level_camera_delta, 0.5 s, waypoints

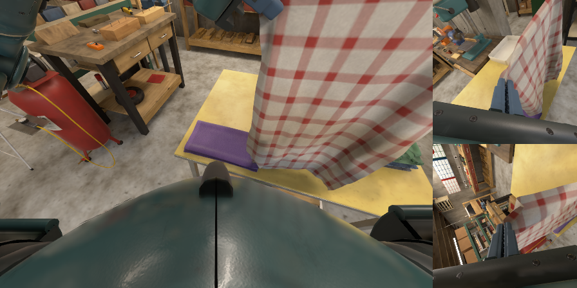R 354 -13 188, -26 47 84, 8 88 -47, 2. L 75 51 274, 77 47 44, 17 51 -84, 3. Base. Head 0 54. Camera 1322, 0 81 58, 100 0 0

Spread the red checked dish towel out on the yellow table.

R507512512499501499498 L503509513502498503502 E500500
